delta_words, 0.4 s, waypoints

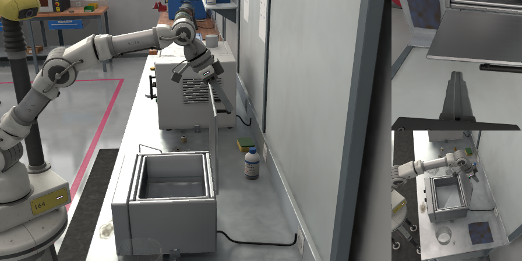R 83 425 1159, 49 87 1, -2 -1 100, 0. Camera 895, -1 39 92, 100 2 0

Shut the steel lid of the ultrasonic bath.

R right 4 down 27 away 1 tipright 1 open 1
